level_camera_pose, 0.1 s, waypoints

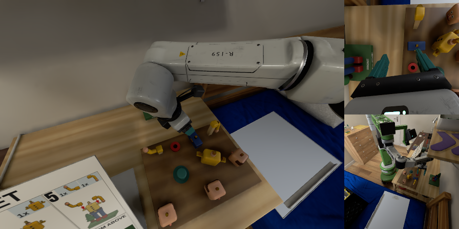R 40 350 226, 36 90 25, 56 1 -83, 74. Base. Head 20 53. Camera 452, 0 80 60, 100 0 0
R510587306536590525556501417074 B500500500 E500500

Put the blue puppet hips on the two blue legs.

R521593300537591518544500410073 B500499500 E495495
